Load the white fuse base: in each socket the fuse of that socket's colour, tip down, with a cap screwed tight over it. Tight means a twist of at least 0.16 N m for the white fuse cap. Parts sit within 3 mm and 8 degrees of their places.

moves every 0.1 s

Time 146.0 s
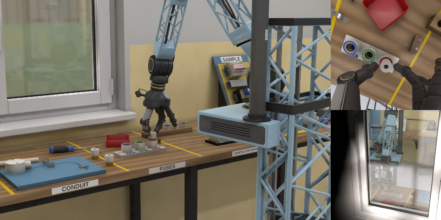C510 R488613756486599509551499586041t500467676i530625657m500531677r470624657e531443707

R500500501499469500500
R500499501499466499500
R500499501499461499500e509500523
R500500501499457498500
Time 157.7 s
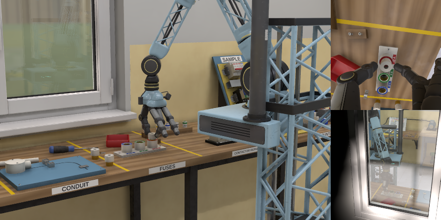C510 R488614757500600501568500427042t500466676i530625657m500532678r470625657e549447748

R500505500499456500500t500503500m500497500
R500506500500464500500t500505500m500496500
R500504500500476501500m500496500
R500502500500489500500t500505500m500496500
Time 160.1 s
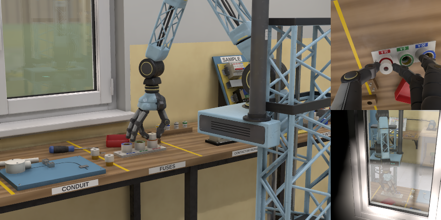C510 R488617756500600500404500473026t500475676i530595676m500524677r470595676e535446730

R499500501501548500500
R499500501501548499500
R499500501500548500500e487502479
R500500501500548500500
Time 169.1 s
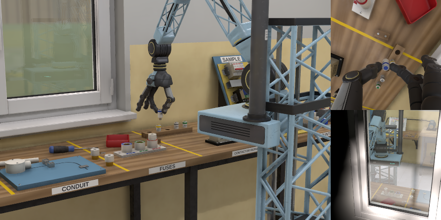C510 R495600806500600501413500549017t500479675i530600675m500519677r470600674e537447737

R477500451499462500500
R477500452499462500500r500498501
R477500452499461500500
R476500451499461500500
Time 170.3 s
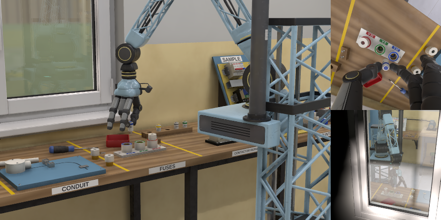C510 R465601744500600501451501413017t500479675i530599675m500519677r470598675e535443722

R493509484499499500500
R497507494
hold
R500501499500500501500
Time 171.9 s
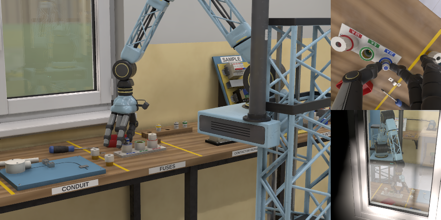C510 R462617739500600500452500412017t500479675i530599675m500519677r470598675e523451724

R501506500t500502499m500496499
R500502500t500499500m500501500
hold
hold
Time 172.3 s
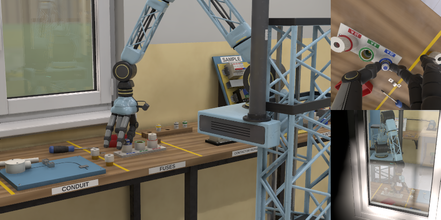C510 R462618739500600500452500412019t500476675i530599675m500519677r470598675e523451725

Rt500499500m500502501
Rt500497500m500505501
Rt500494500i500509495m500509501r500509495
Rt500494500i500514491m500511501r500516491
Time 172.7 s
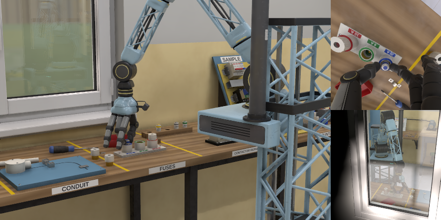C510 R462618739500600500452500412025t500472675i530604673m500521676r470603673e523451725

Rt500496500i500518488m500512502r500520487
Rt500499500i500516488m500511502r500516488
Ri500511491m500502501
Ri500507494m500497500r500508493
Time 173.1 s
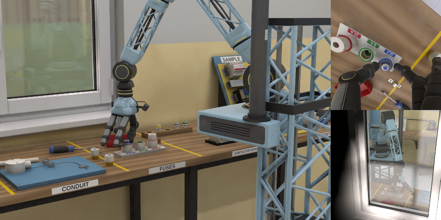C510 R462618739500600500452500412038t500470676i530621660m500531678r470619662e522452725

Rr500505496
Rr500505496
R500498500i500501499
R500491500
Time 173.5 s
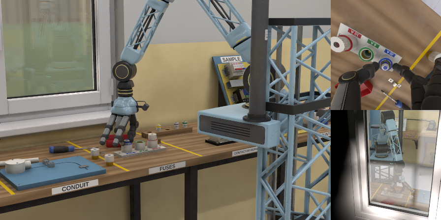C510 R462617739500600500452500412035t500470676i530624657m500528678r470623659e523451724

R499483500t500498500m500502500r500502498
R494475497500498500500t500494500m500505500
R485471492500494500500t500493500m500506500
R473480485500486500500
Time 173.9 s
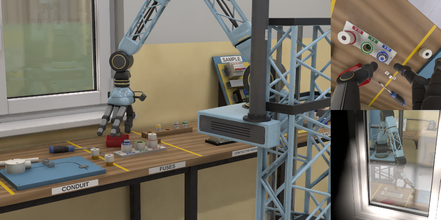C510 R458607736500600500458500409045t500465676i530625657m500533678r470623659e528447722

R462492480500479500500r500503497
R457501478500476499500t500499500
R458503478500476500500e475517500
R463508480499481500500e475518499
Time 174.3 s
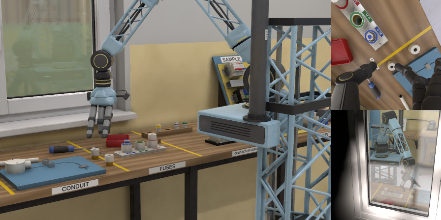C510 R440607727501600500491500400048t500463676i530625657m500534678r470622659e520453722

R469512483499487501500e476518499
R480514489500494501500e483514500
R491511495
R498507499
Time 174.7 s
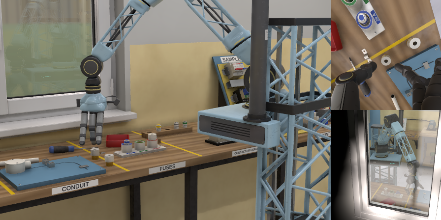C510 R433612723501600500500500400048t500463676i530625657m500534678r470622659e512459722

R499504500
hold
hold
R500500500
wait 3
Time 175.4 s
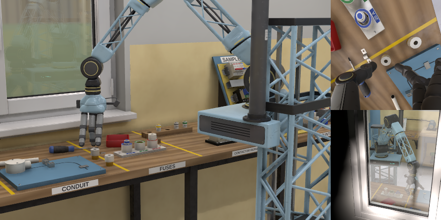C510 R432613723500600500499500400048t500463676i530625657m500534678r470622659e511460722

R500505500t500503500m500497500r500502498
R500511500i500499501m500494499
R499514500t500501500i500501500m500499500
R500515500t500501500i500499500m500497500
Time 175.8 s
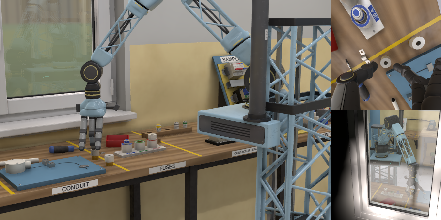C510 R432618723500600500499500400042t500465676i530625656m500531678r470621660e509462722

R500514500i500499500m500501500r500504496
R500514500t500501500m500499500r500503497
R500512500t500505500i500504497m500496500
R501510500m500495500
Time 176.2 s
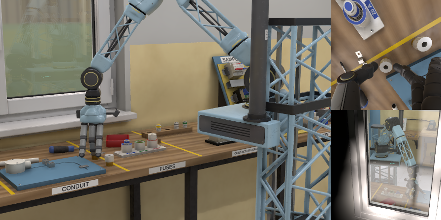C510 R432623723500600500499500400037t500468676i530621661m500529678r470621661e506465723

Rt500504500m500495500
R500501500t500504500m500495500
Rt500504500m500495500
Rt500502500m500497499
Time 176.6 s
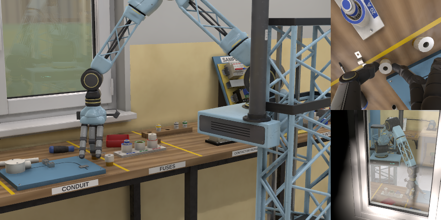C510 R432624723500600500499500400030t500471676i530623659m500525678r470621661e505466723

Rt500506498i500499501m500489496r500501499
Rt500512496i500495504m500481493r500497502
R500498500t500514495i500492507m500479492r500494505
R500490501t500514495i500492506m500479492r500494505
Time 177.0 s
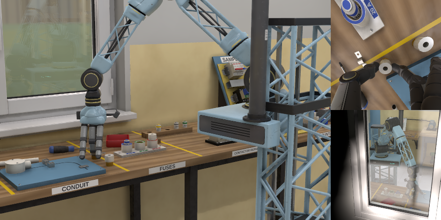C510 R432624723500600500499500400028t500472675i530617664m500523677r470614666e505466723

R501479501500498500500i500492506r500496503
R503468501500491500500i500492505r500496503
R505462503500483500500i500492505
R508464505500473500500i500492505r500497502
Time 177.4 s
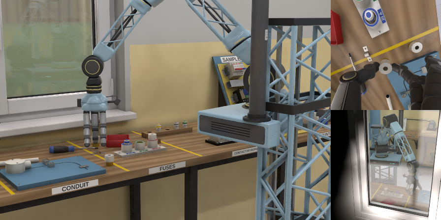C510 R433610724500600500518500402027t500472675i530607670m500523677r470610669e513459724

R512470507500466500500i500492504
R517477509499462499500e525487516
R521481512499462499500i500495502
R525487513500462500500i500494502
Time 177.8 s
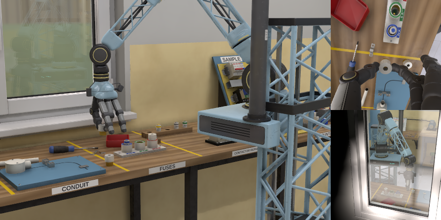C510 R441600728500600500568500426027t500472675i530599674m500523677r470608670e524453731

R526492515500462500500
R527497515499462500500
R528500515499463500500
R531504516500468500500
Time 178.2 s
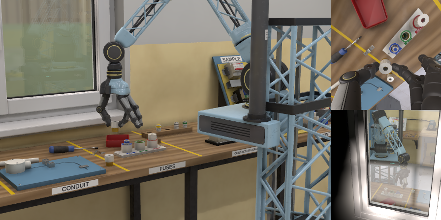C510 R453599735499600500597501474027t500472675i530594676m500523677r470608670e535450740

R530506516500475499500
R522509512500486499500e512501516
R513510507e506505516
R506508503e502506514
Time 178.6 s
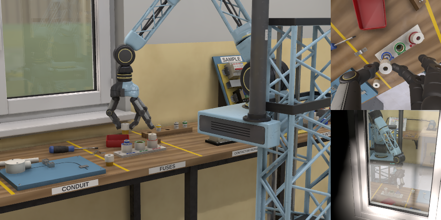C510 R462603739500600500600500492027t500472675i530594676m500523677r470608670e541450747

R502504501e501505510
R501501501500500500500e502503508
Re502503507
hold
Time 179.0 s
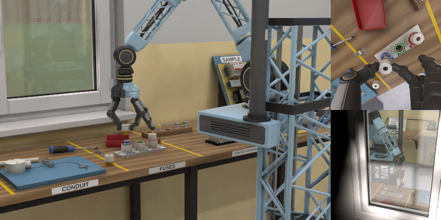C510 R462604739500600500600500492027t500472675i530594676m500523677r470608670e541452751

hold
hold
R501506500
R502512500
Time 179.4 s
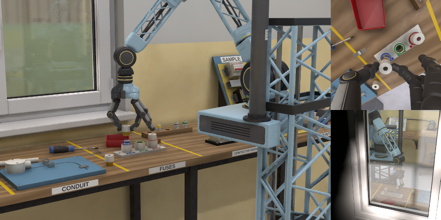C510 R462606739500600500600500492027t500472675i530594676m500523677r470608670e541452751

R502514500
R501512500
R501511499
R500511500
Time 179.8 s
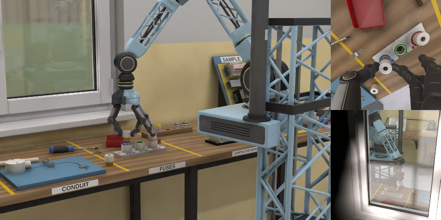C510 R463611739500600500600500492027t500472675i530594676m500523677r470608670e538455753

R500510500
R500509500
R500508500
R500507500
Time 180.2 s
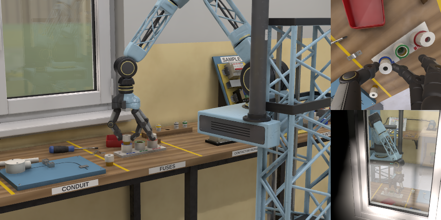C510 R463615739500600500600500492027t500473675i530594676m500523677r470608670e535457753

R500504500500504500500
R501502501500510500500
R500502501500519500500
R500502500500527500500
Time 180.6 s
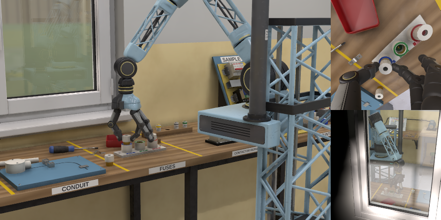C510 R463615739500600500596500472027t500473675i530594676m500523677r470608670e534456752

R501502500500537500500
R501502500500546500500
R500502500500549500500
R500502500500550499500
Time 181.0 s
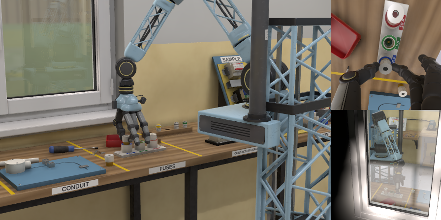C510 R462615739500600500558500419027t500472675i530594676m500523677r470608670e531453743

R500502500500550499500
R500502500500550500500e490495474
R500501500500550500500
R500501499500549499500
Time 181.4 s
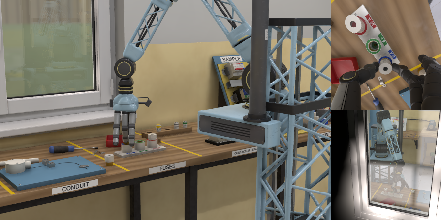C510 R462615739500600499487499401027t500472675i530594676m500523677r470608670e528451733

R500501500500549499500
R500501500501550500500
R500501500501550500500
R500501500500550499500
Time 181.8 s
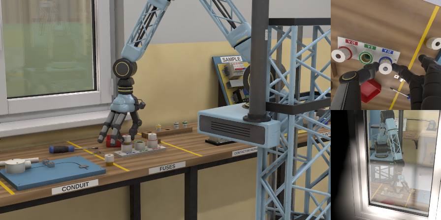C510 R462615739499600500424500435027t500472675i530594676m500523677r470608670e525450724

R500501500500549499500
R500501500500549500500
R500500500500550500500
R500500500500550499500e491501475
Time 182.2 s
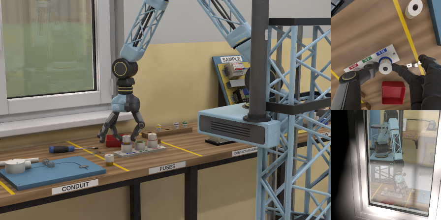C510 R462615739500600499400500504027t500472675i530594676m500523677r470608670e522450716

R500501500501549499500
R500501500501549500500
R500501500500549500500
R500501500500549500500
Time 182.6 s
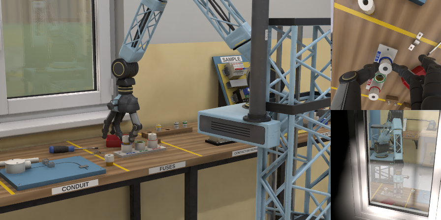C510 R462615739500600500429500571027t500472675i530594676m500523677r470608670e518451706

R500501500500548499500
R500501500500548499500
R501501500500549500500
R501501500501548500500
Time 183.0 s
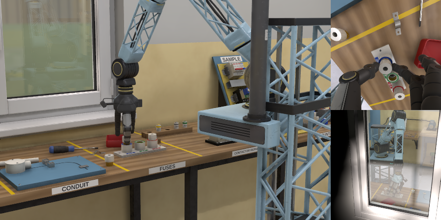C510 R462615740499600500495500600027t500472675i530594676m500523677r470608670e515452697

R500501500501541499500e491507477
R500501500500532499500t500510497m500484495r500499500
R500500500500523500500t500504499m500495498r500499500
R500501500500515500500t500499500m500500501r500501500
